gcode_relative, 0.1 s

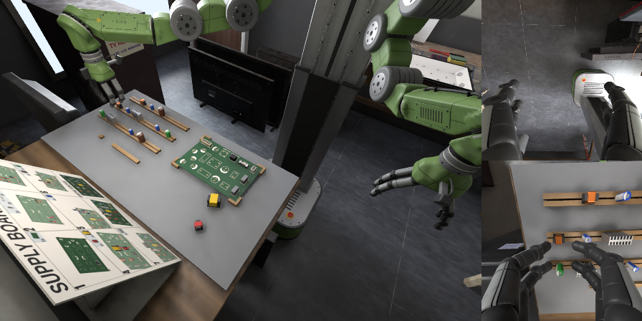R 520 -603 70, 0 1 -100, 0 100 1, 31, tips 19 -23 147, 18 24 146, -18 23 147, -18 -24 146. L 370 377 118, 0 0 -100, 0 -100 0, 126, tips 18 74 147, 18 -74 147, -18 -74 147, -18 74 147. Base. Camera 844 175 579, -56 -33 -76, -57 82 5

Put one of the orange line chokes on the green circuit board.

T1 G91 G1 X-0.5 Y-1.5 Z-1.4 A0.0 B0.0 C0.0 S31.6
